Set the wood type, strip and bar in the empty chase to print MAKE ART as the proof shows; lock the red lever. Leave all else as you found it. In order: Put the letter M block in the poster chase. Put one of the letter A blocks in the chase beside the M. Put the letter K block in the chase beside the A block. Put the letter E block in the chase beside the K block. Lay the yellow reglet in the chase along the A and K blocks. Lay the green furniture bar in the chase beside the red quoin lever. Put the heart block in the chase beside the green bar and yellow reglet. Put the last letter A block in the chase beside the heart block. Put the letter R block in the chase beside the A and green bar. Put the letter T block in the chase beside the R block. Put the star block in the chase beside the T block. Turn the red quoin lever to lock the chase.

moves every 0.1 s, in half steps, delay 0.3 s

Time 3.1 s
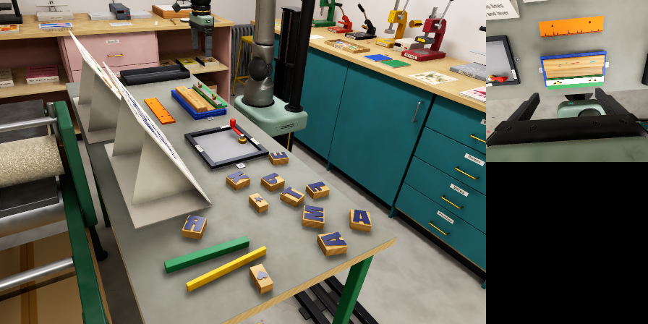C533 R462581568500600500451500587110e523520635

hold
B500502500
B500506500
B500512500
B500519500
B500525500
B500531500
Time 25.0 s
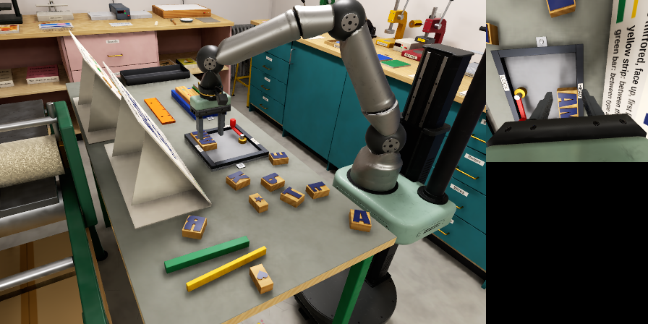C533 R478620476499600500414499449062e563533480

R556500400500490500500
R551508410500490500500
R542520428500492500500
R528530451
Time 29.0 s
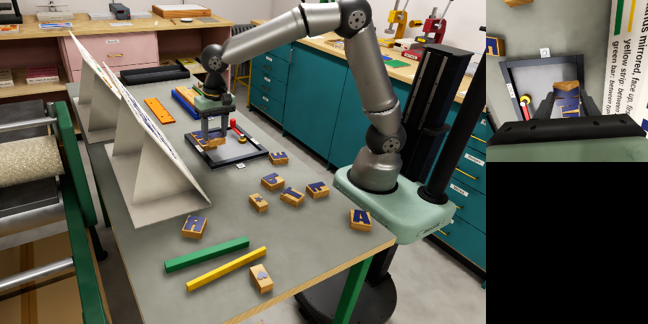C533 R480620474500600500413500451050e565532478

hold
hold
R500508500
R500518500499502498500
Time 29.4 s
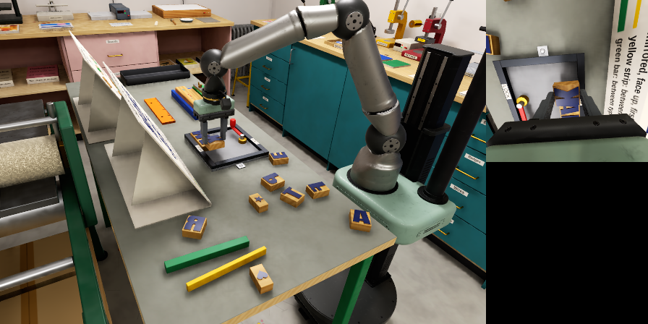C533 R480622474500600500413500451050e565532478

R500524500
R500524500
R496520501
R492516502
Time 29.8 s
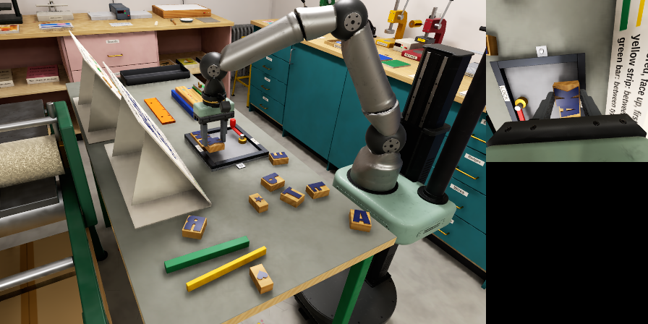C533 R480626474500600500413500452050e563533478

R494512502
R498510501
hold
hold
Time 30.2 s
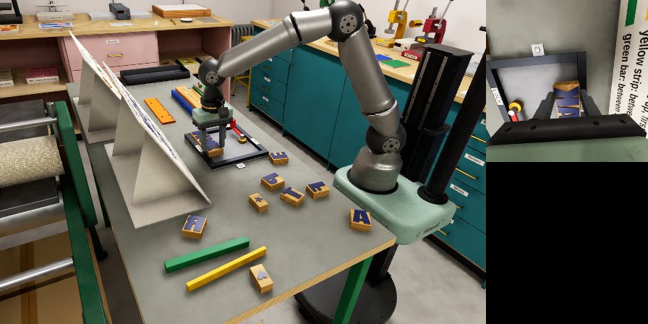C533 R479629474501600500413501451050e562534479

R498502501501500502510
R498502501501500502507
R498502501500500500500
hold
hold
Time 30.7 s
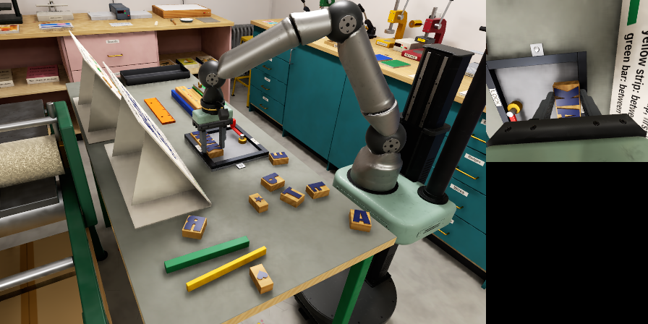C533 R479630474500600500413500451050e561534478

hold
R500498500
R500488500
R504474499
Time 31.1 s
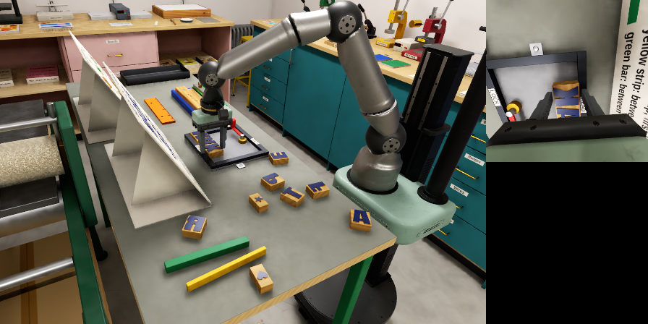C533 R479630475500600500413500451057e561534479

R522458497500502500500
R547450495500506500505
R578462494500510500500
R601482493500512500506
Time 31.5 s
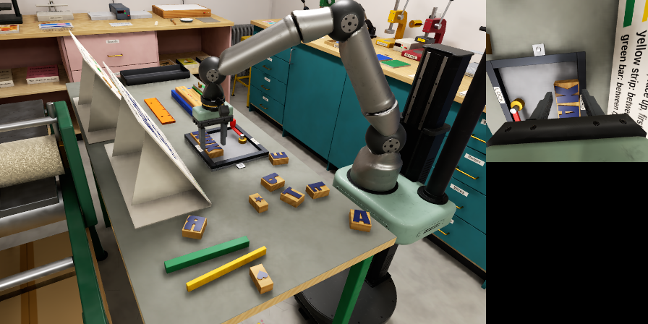C533 R481625474500600500412500452057e565532478

R611494492500514500500
R612500489500516500500
R612500489499516498500
R610502490499514498500
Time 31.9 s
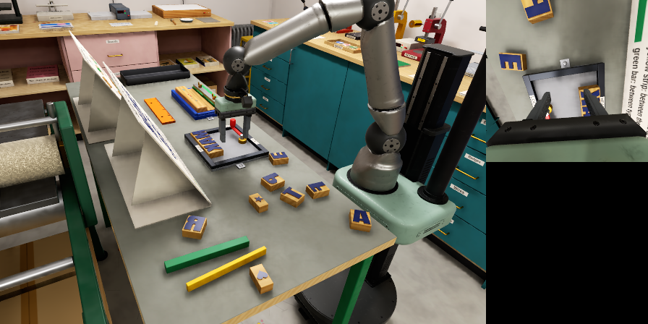C533 R502619473500600500408500460064e584524477

R594514493500512500500
R573526493500510500500
R541530497
R513526500
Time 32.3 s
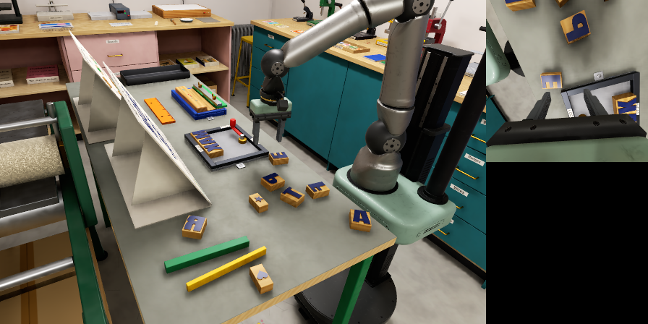C533 R525621471499600500404499471064e605520477

R500518500
hold
R500502500
hold
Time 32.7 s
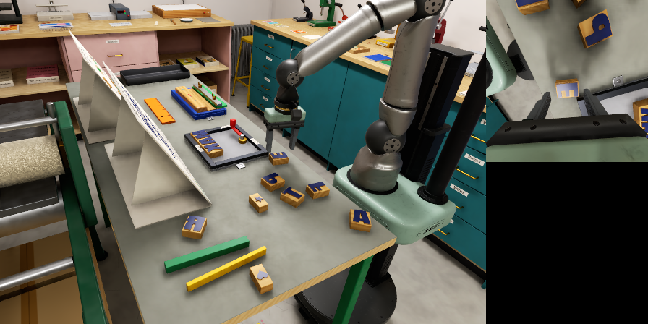C533 R531626470499600500404499473064e607520477

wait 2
R497510499
R497518499
R498522501
R500520500
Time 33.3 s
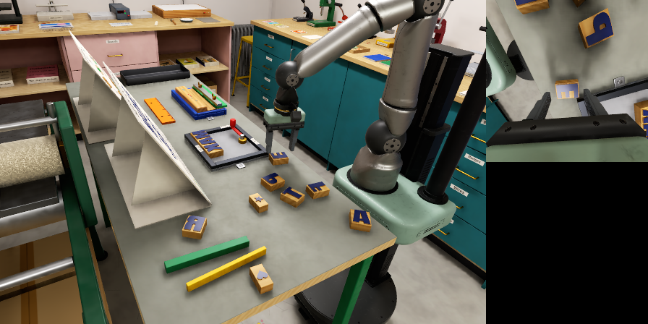C533 R530627470499600500404499473064e606520477

R500514500
hold
hold
R500500500500500500477
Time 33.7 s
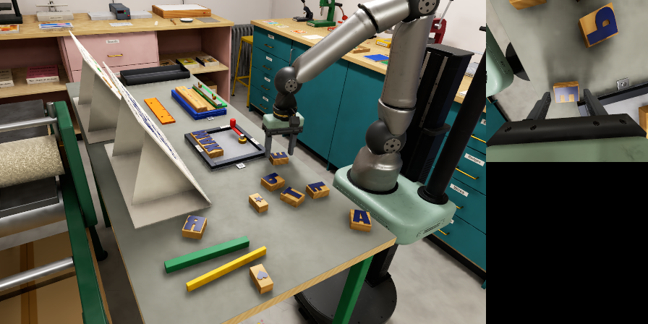C533 R530631470500600500404500473064e604520477

hold
hold
hold
hold
